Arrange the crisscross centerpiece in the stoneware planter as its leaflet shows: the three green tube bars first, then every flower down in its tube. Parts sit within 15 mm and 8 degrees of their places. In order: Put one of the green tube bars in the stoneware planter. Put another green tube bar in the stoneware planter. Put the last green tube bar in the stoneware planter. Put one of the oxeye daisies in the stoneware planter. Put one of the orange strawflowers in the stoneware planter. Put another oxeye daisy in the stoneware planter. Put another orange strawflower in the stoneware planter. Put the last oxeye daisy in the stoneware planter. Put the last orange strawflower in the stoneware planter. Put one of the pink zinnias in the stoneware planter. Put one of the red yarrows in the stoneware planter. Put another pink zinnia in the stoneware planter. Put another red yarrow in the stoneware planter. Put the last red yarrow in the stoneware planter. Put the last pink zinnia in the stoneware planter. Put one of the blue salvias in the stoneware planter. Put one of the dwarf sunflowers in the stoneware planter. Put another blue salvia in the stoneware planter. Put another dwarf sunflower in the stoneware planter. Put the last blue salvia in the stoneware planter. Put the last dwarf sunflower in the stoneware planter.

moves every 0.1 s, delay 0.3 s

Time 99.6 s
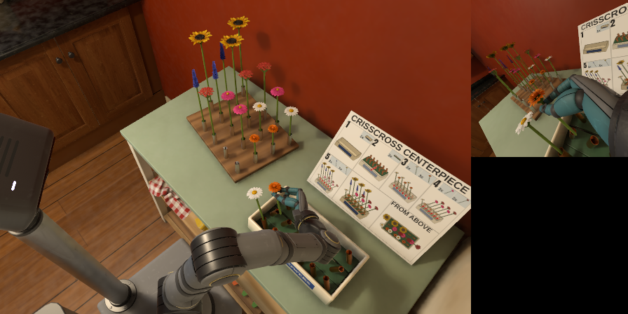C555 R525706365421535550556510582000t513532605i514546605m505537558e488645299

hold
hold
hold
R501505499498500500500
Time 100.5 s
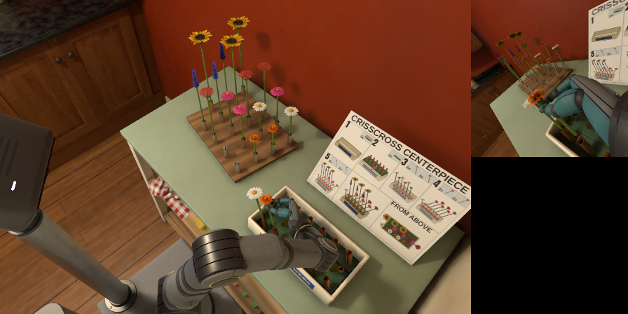C555 R519712358415537539546515587000t513532605i514546605m505537558e488645298

R505519495
R506521494
R506522493
R506521494
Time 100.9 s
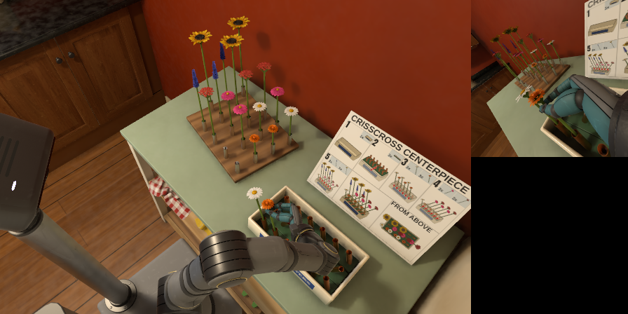C555 R520717357415537539547516587000t513532605i514546605m505537558e491646298

R504515496
R503509498
R501503499
hold
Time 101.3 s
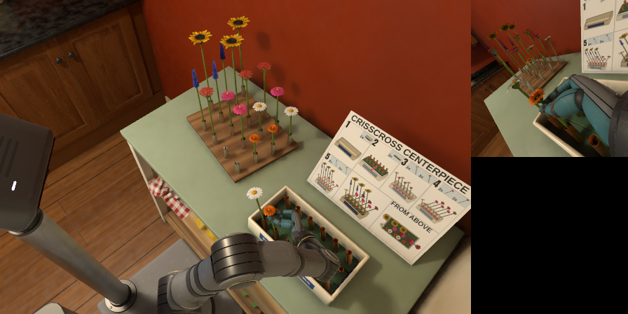C555 R522723355415537539547516587000t513532605i514546605m505537558e496649298

hold
R501501500
R501502499t500504498i500497499
Rt500501500i500499500
Rt500499500i500501500
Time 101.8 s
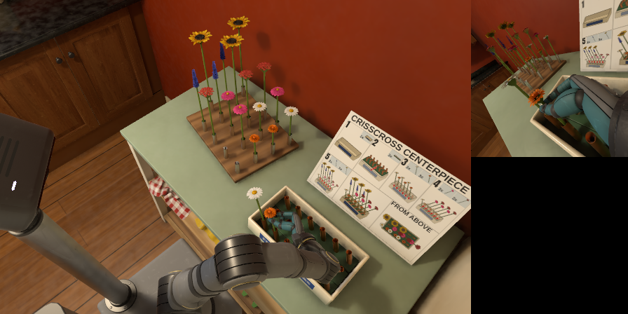C555 R522725354415537539547516587000t513532605i514546605m505537558e498650298

Rt500499500i500501500
Rt500498500i500502500
Rt501498500i500502500
Rt500494500i499505500m500500501
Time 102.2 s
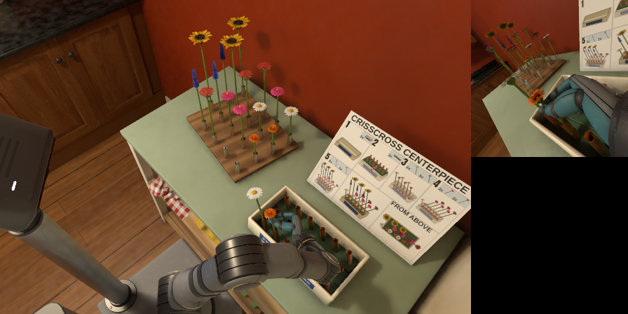C555 R522726354415537539547516587000t512531605i513547606m505537558e498650298

Ri499505500m500500502
hold
Rm500500502
Rm500500502
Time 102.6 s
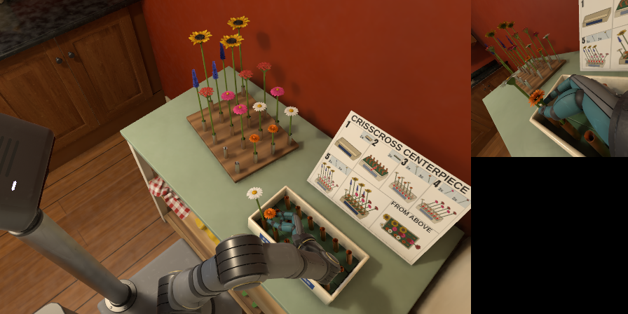C555 R522726354415537539547516587004t513527605i513550606m505537558e498650298

hold
Rm500500502
hold
R502500500
R508497497
R516494493
R525490489
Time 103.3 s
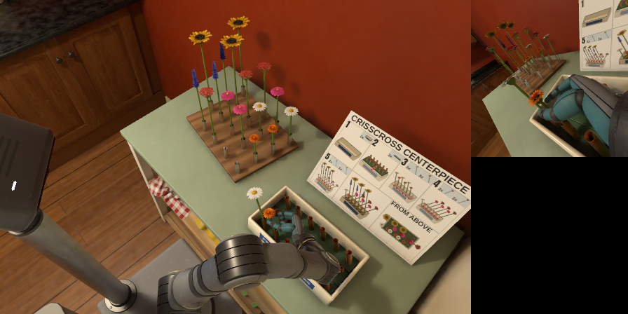C555 R522726354415537539547516587008t512524605i513553606m505536562e498650298

R529489487500501500500i500501500
R528489494502504500500t500498500i500503500
R523491505504507500500
R520492526507512501500
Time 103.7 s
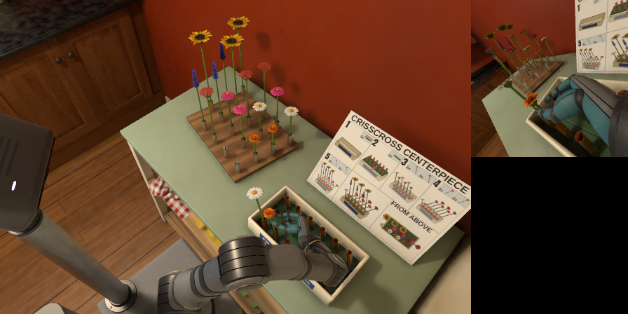C555 R526724353415537539547516587008t512524605i513553606m505537562e499651297

R518493546509516502500
R517493561511517502500
R516493568511518502500
R515493572510517502500
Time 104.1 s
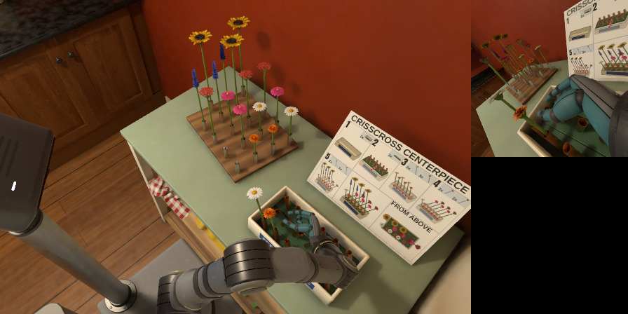C555 R535721355419535547553513584011t512523605i513556606m505537562e502653297

R515493573509516502500
R514494573508515502500
R514494573507514502500
R514495574506512502500
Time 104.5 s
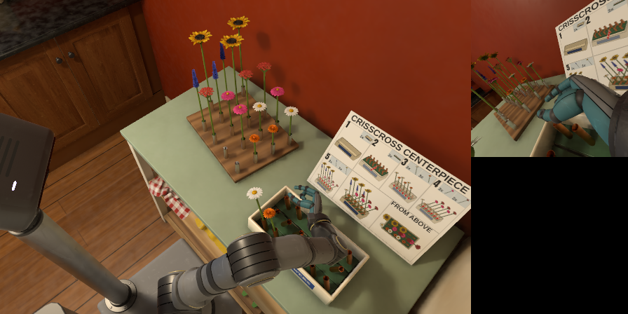C555 R541718376428527564567505574011t512522605i513556606m505537562e504655301

R513494574505510501500
R514495575503509501500
R513495575502508500500
R512495574502507500500
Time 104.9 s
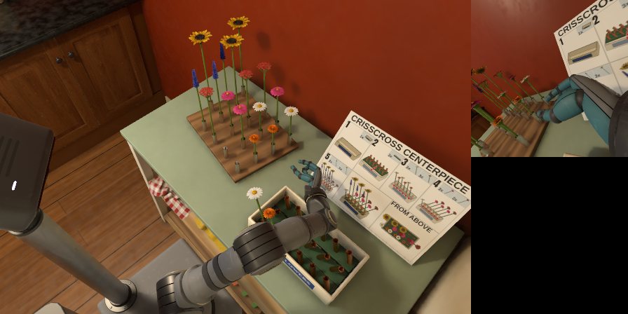C555 R545717397436521574576502565011t512522605i513556606m505537562e507659307

R510496571502507500500
R506497561501506500500
R502498548501506500500
R500499530
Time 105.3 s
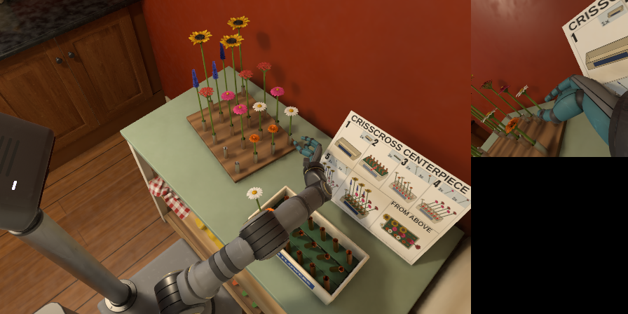C555 R550715423442518580581500558011t512522605i513556606m505537562e511668318

hold
R500500506
hold
hold
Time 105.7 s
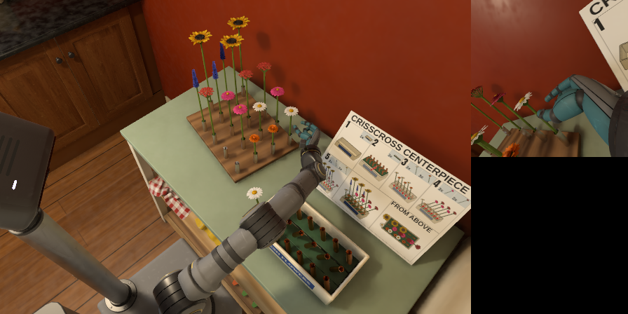C555 R551714438447517583584500554011t512522605i513556606m505537562e511676327

hold
R496500506
R492501512
R488502518
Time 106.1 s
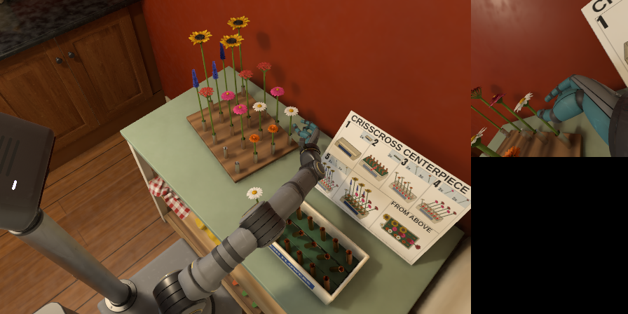C555 R551715439447517583584500553011t512522605i513556606m505537562e511677328

R488503520
R488502519
R489502517
R492501512
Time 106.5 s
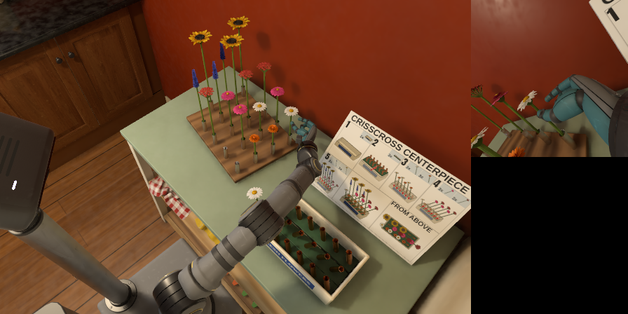C555 R548715443447517583584500554011t512522605i513556606m505537562e510678330

hold
hold
Rt500505500i500496500
Rt500507500i500493500
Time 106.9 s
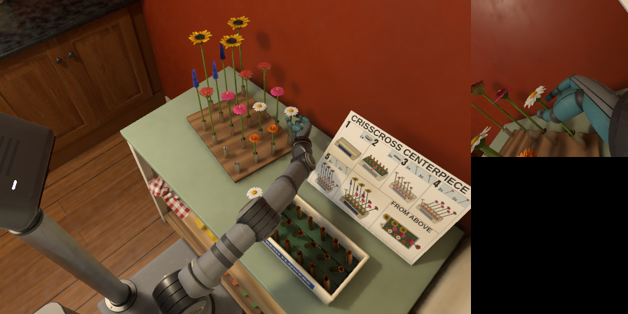C555 R545716448447517583584500554011t512522605i513556606m505537562e509681333

Rt500507500
Rt500503499
Rt501506498i501494498m500500499
Rt500503500i500497500m499500500
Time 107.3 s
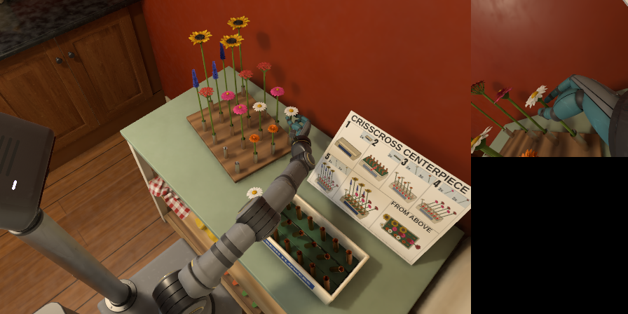C555 R545716448447517583585500553004t512527605i513552606m505537562e509681333

Rt500503499i500496499m500500499
Rt500503499m500500498
Rt500504499i501495499m500500497
R500495500i501496499
